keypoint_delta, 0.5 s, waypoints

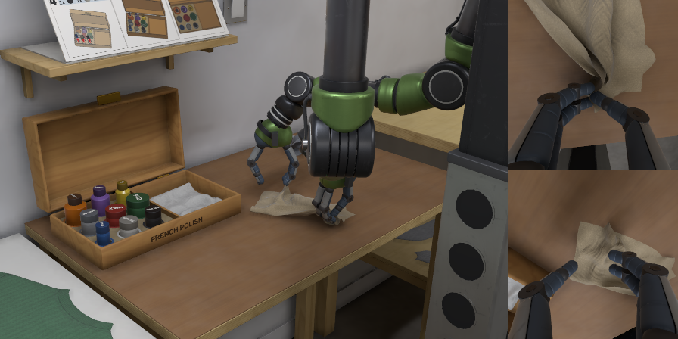R 54 646 1480, 2 100 0, 100 -2 5, 45, tips 0 -32 146, 12 30 147, -12 30 147. L 186 682 1353, -7 98 16, 83 -3 55, 0, tips 0 4 142, 12 -7 144, -12 -5 144. Base. Camera 1527, 0 39 92, 100 -1 0

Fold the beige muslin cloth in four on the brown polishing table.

R496495492506499493495499508t500501500i500500500m500500500 L500500500t500481488i500517492m500515492 B500500500
